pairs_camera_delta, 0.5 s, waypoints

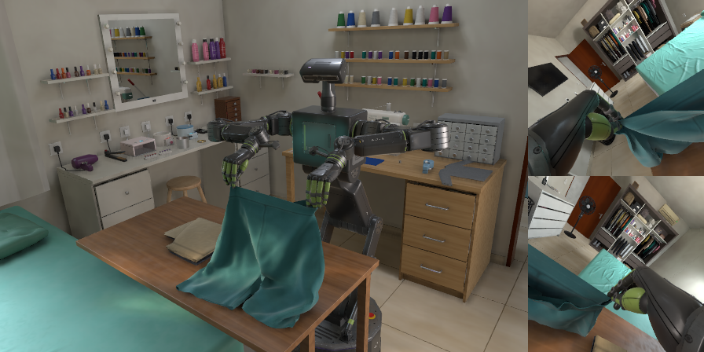R -108 29 1501, -21 98 2, -59 -11 -80, 0, tips 15 54 122, 24 56 127, 5 40 121, -13 47 122, -28 49 109. L 151 85 1302, -21 98 2, 59 11 80, 0, tips 14 -46 124, 22 -53 127, 2 -47 125, -12 -46 121, -28 -49 109. Base. Camera 1644, -5 -94 -34

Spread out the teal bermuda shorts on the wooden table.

R: position x=+33 y=+33 z=+55 rotation rx=+3.7 ry=+1.2 rz=-2.9 thumb thumb_x=+5 thumb_y=+33 thumb_z=-22 index index_x=-6 index_y=-29 index_z=-14 middle middle_x=+0 middle_y=-3 middle_z=-2 ring ring_x=+0 ring_y=+0 ring_z=+0 little little_x=+0 little_y=+0 little_z=+0 | L: position x=+36 y=+34 z=+52 rotation rx=+3.8 ry=+0.9 rz=-3.2 thumb thumb_x=+7 thumb_y=-38 thumb_z=-23 index index_x=-4 index_y=+28 index_z=-14 middle middle_x=+3 middle_y=+10 middle_z=-6 ring ring_x=+0 ring_y=+0 ring_z=+1 little little_x=+0 little_y=+0 little_z=+0 | base forward=+0 left=+0 turn_left=+0.0
